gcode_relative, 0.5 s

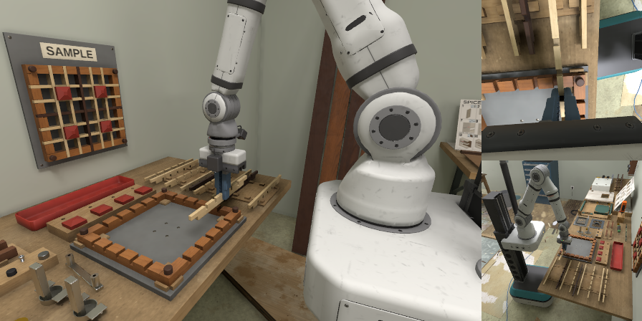R 403 -66 74, 0 -1 -100, -99 14 0, 7. Base. Camera 163 481 361, 31 -90 -31, -94 -33 1

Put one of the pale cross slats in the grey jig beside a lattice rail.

G91 G1 X23.2 Y96.5 Z-14.9 A0.0 B0.0 C0.0 S0.1
